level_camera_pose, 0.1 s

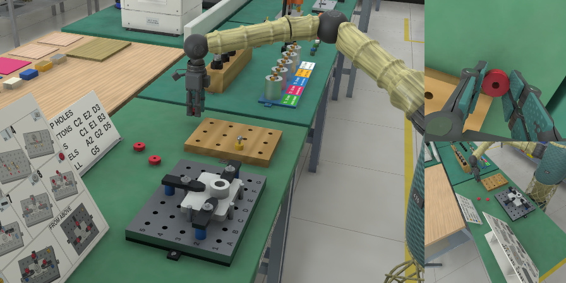R -36 755 1613, 1 100 0, 26 0 96, 34. Base. Camera 815, 1 48 88, 100 -3 0
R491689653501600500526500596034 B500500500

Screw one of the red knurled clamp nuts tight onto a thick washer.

R493686646501600500520500598028
